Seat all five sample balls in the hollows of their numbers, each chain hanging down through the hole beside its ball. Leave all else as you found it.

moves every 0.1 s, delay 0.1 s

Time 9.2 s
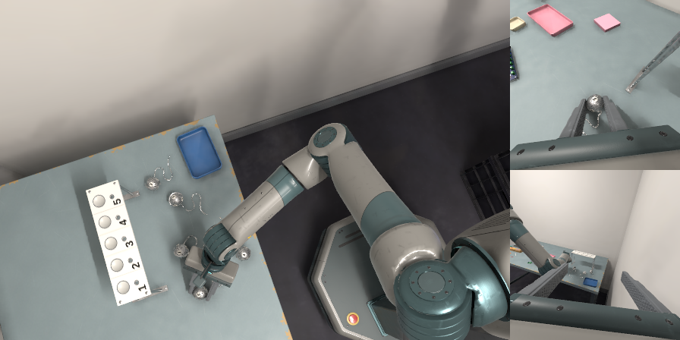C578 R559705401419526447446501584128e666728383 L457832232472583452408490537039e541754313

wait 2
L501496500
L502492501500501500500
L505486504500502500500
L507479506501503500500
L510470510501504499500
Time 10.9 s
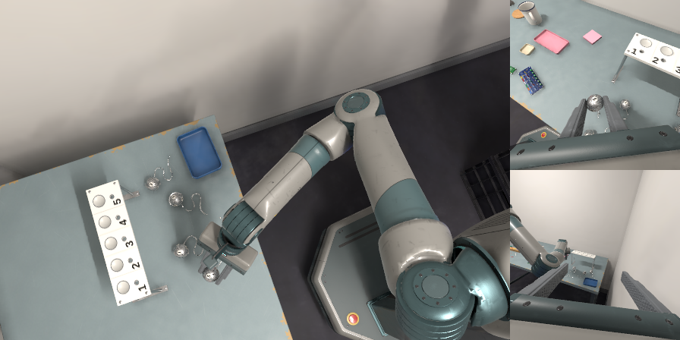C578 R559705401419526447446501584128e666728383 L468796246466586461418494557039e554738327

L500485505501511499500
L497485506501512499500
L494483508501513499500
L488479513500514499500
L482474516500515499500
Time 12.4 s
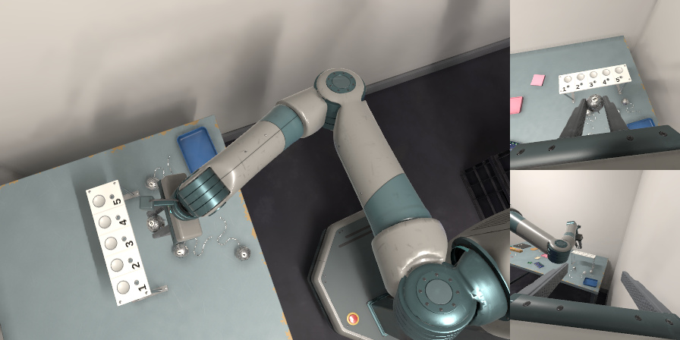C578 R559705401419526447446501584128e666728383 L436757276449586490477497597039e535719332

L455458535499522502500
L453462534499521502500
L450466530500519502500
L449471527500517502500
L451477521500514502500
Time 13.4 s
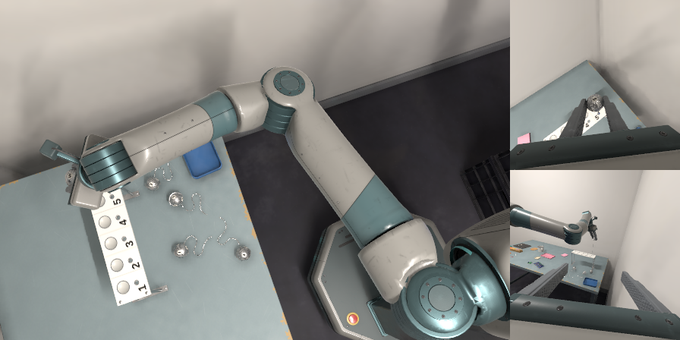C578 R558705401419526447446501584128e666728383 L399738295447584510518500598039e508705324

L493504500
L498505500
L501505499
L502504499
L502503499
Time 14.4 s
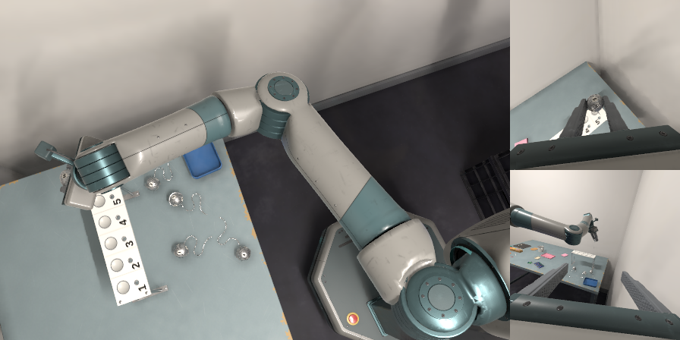C578 R559705401419526447446501584128e666728383 L397741295446584510518500598039e507707323

hold
hold
L502498499
hold
hold
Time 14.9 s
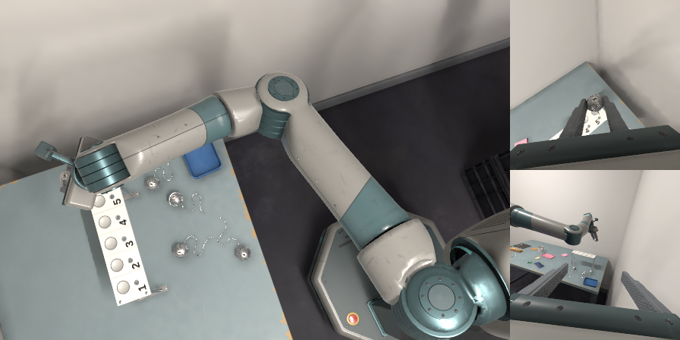C578 R559705401419526447446501584128e666728383 L397741295446584510518500598039e508707323

hold
L504499498
L505499496
L506500495
L505501495
L505502495
L505502495
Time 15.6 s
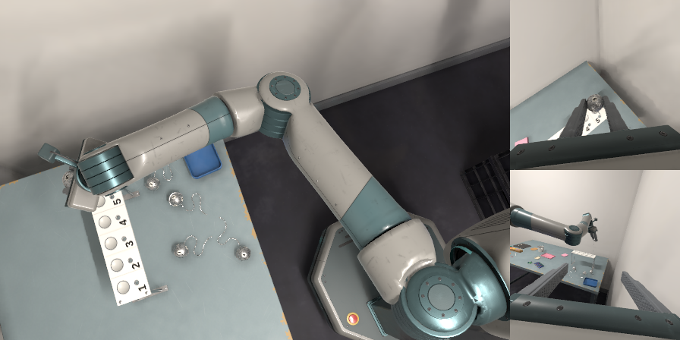C578 R559705401419526447446501584128e666728383 L399741294446584510518500598039e508707323

L504502496
L503503497
L502504499
L501505499
L501505499
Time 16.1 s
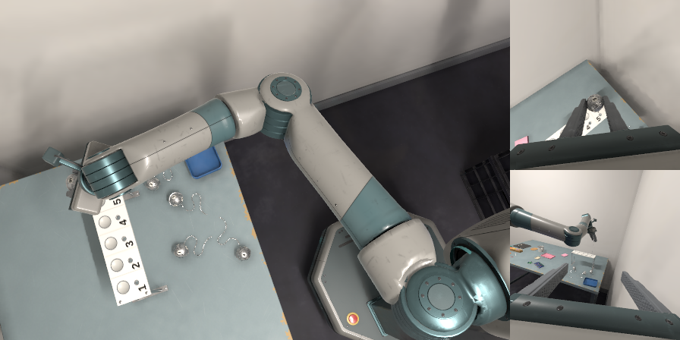C578 R559705401419526447446501584128e666728383 L400743293446584510518500598039e509709323

L501505499
L500503502
L499502503
L498500500e499498500
L498500495
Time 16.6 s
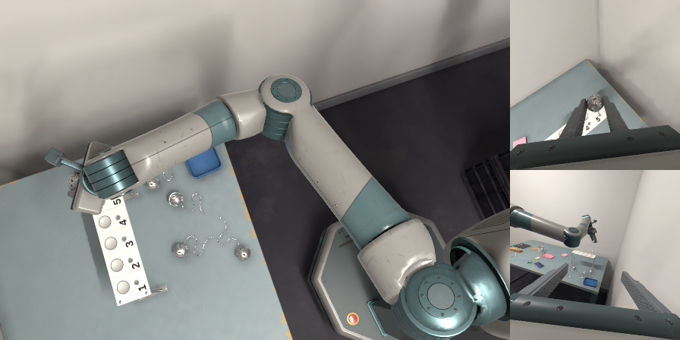C578 R559705401419526447446501584128e666728383 L399745294446584510518500598039e509710323

L502499492
L506499493
L508499499
L507499504
L502499506
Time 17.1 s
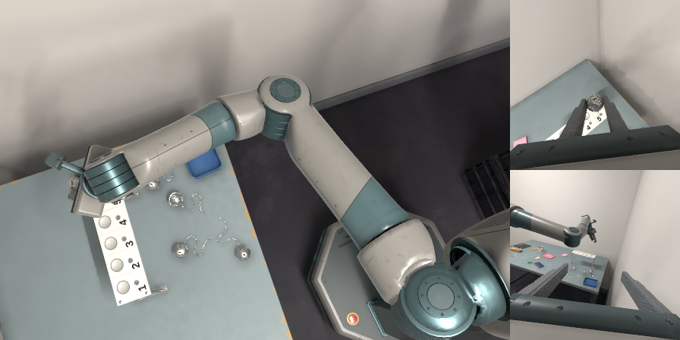C578 R559705401419526447446501584128e666728383 L400745293446584510518500598039e510710323

L497500505
L496501501
L499503496
L501509495
L502516496
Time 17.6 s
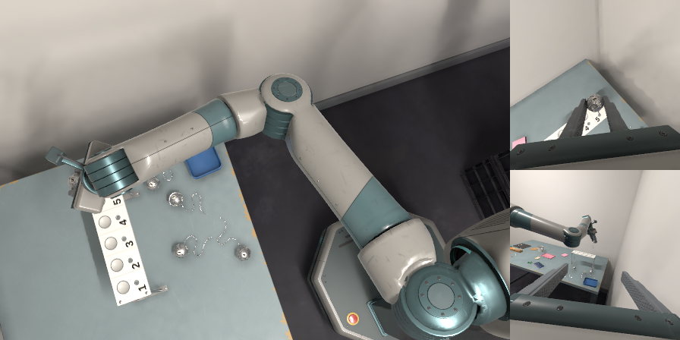C578 R558705401419526447446501584128e666728383 L399746294446584510518500598039e510710323

L502521498
L501521499
L501515500
hold
hold
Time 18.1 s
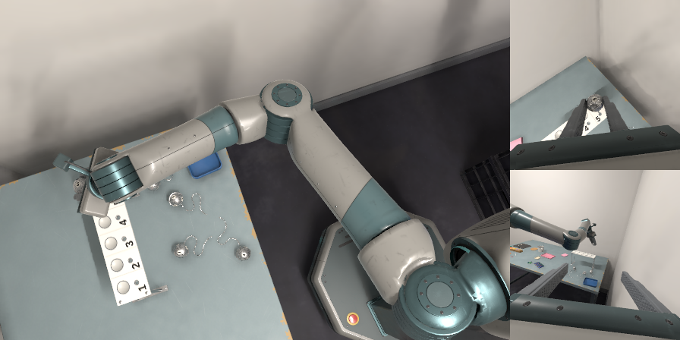C578 R559705401419526447446501584128e666728383 L399754293446584510518500598039e511715322

hold
hold
hold
hold
hold
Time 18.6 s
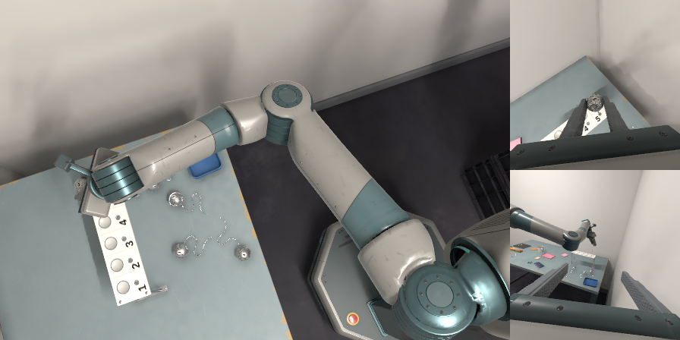C578 R559705401419526447446501584128e666728383 L400754293446584510518500598039e511715322

L501503499
L501510499
L501523499
L500536499e505521495
L498548498e505527492
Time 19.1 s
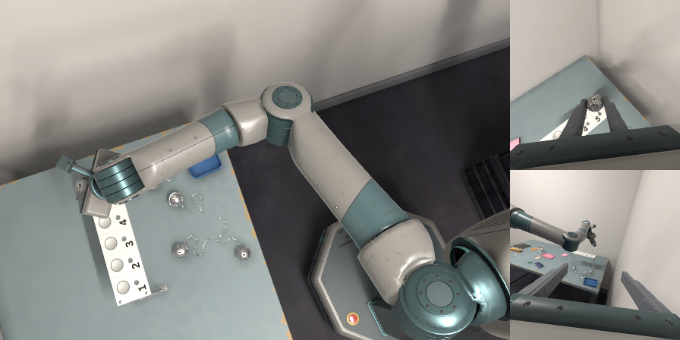C578 R559705401419526447446501584128e666728383 L399759293446584510518500598039e511719321

L496554497e504530489
L494554495e501530487
L492550493e498528485
L493539493e497522487
L495527494e497515490
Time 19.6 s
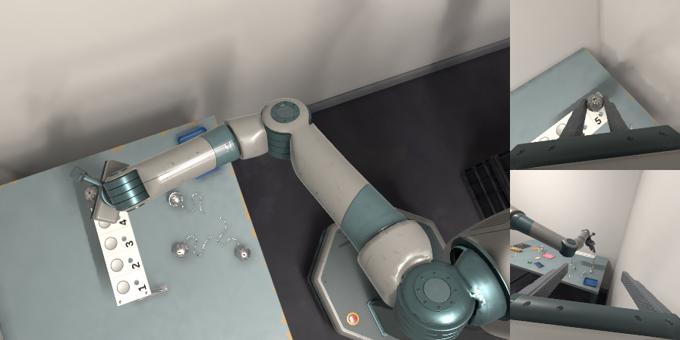C578 R559705401419526447446501584128e666728383 L397781292446584510518500598039e512731316

L498517496
L500511498
L501506499
hold
hold
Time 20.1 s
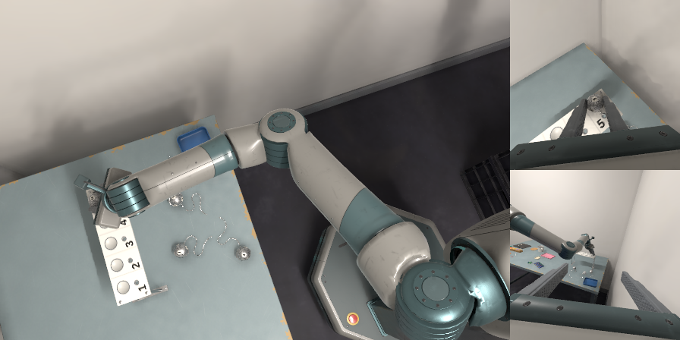C578 R559705401419526447446501584128e666728383 L396788291446584510518500598039e511734314

hold
hold
hold
hold
hold
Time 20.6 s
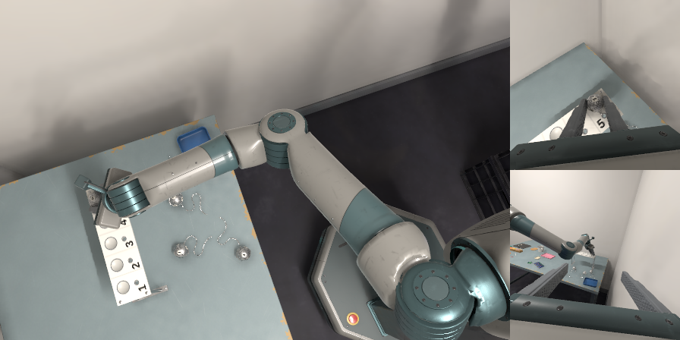C578 R559705401419526447446501584128e666728383 L396788291446584510518500598039e511734314

hold
L501499499500500500510
L501499499500500500506
hold
hold
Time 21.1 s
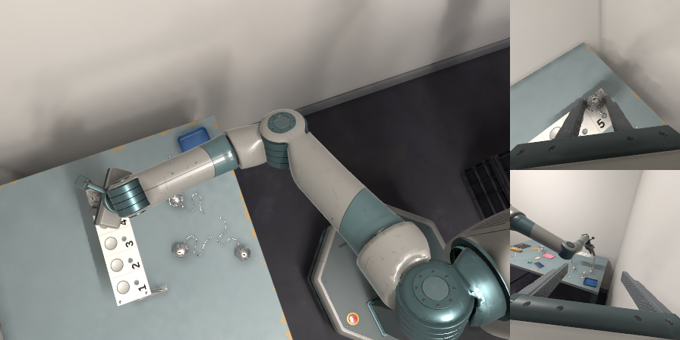C578 R559705401419526447446501584128e666728383 L396788291446584510518500598045e511734314

L502495499
L505490498
L511480497
L518469495
L531469492500501500503
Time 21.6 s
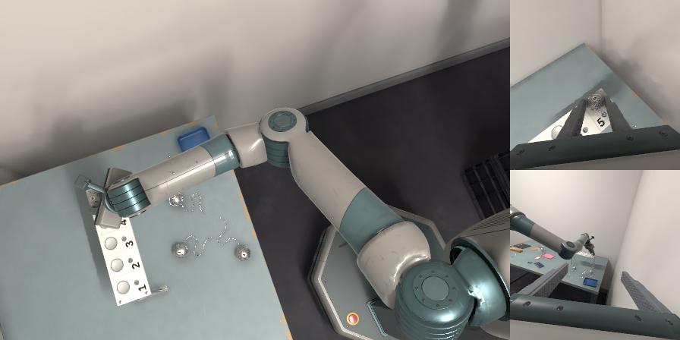C578 R558705401419526447446501584128e666728383 L398785291446584510518500598045e513732316

L545481486500502500500
L557498481500503500500
L563511477500503499500e540518509
L565519475500503499503e541521506
L565523475500503499500
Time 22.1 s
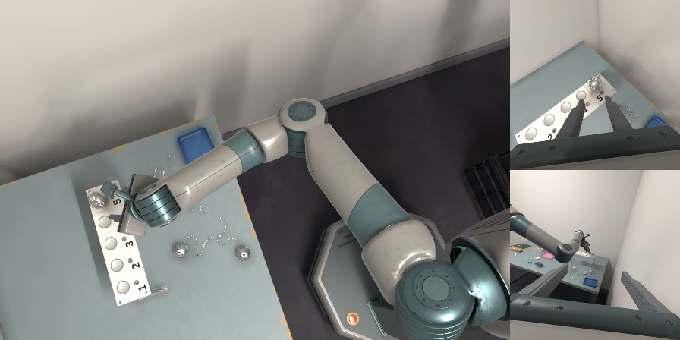C578 R559705401419526447446501584128e666728383 L417780284446584512521500598051e526736321

L564525475500503499500
L563527475500503499500
L563529475499503499503
L562530476499503499500e546528491
L551525480500503499500e535515497
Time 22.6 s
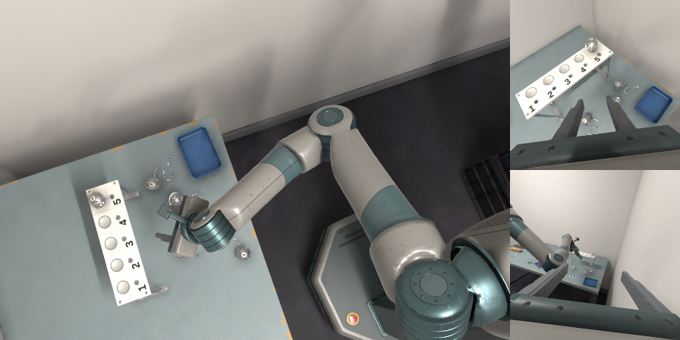C578 R559705401419526447446501584128e666728383 L444791275447584514525500597054e545748319

L532516487e514494507
Le495475517
Le485464522
Le481460522
Le479458520
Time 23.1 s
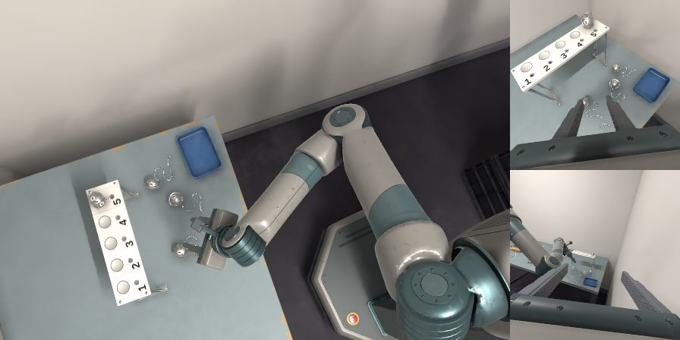C578 R559705401419526447446501584128e666728383 L454797271448584515528500596054e545741324

Le478458518
Le477457516
Le477457514
L505502498e480463510
L521512492499501499500e496487504
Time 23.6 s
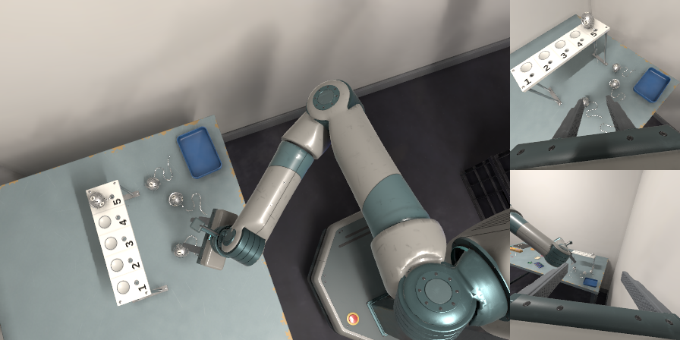C578 R559705401419526447446501584128e666728383 L454797271448584515528500596054e535724330

L539523484499502499500e514514498
L553532479499503500500e529533493
L558535478500504500503
L558536478500504500500
L556537478500504499500
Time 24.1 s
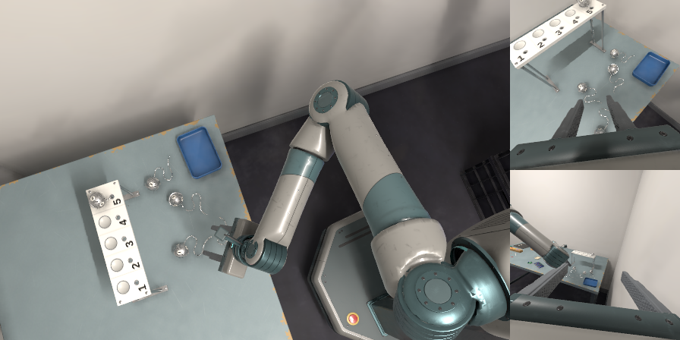C578 R559705401419526447446501584128e666728383 L472807265449584516531500595057e545736327

L552535480e539536484
L545530482500503499500e534528486
L534522486e521517491
L523515490e510508495
L512508495e502501499
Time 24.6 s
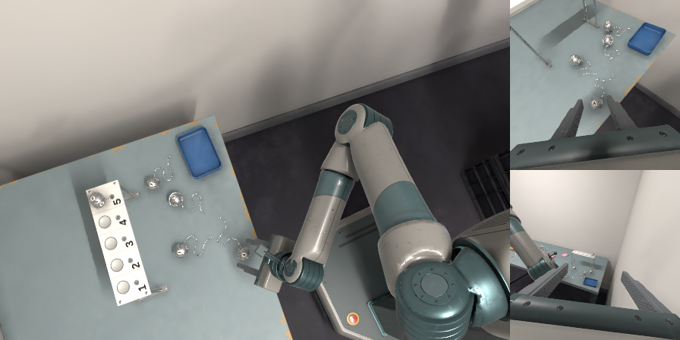C578 R559705401419526447446501584128e666728383 L491820259450585518535500594057e557748322

Le500498501
hold
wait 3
L500500499
L499501499
hold
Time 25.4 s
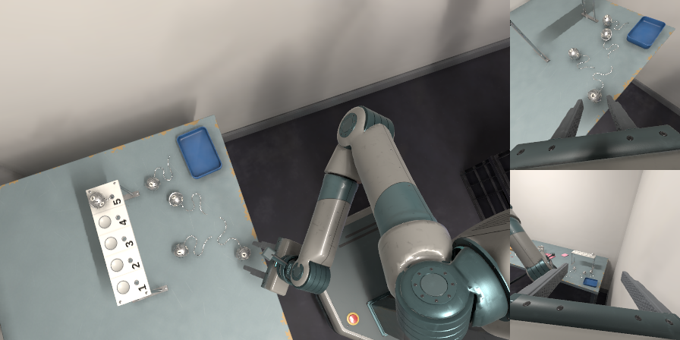C578 R559705401419526447446501584128e666728383 L493822258450585518535500594057e557748322

hold
hold
L498502499
L496506500
L493512502
L490517503e495500499
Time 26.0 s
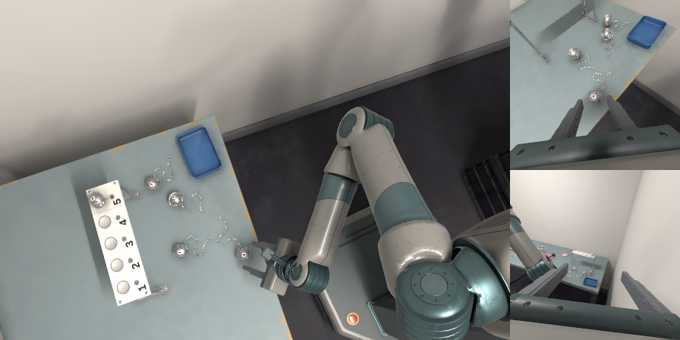C578 R559705401419526447446501584128e666728383 L492823258450585518535500594057e557748321

L488520504e493501498
L487520504e493501498
L490517503e495502498
L493511502e497500499
L496506501e498499500
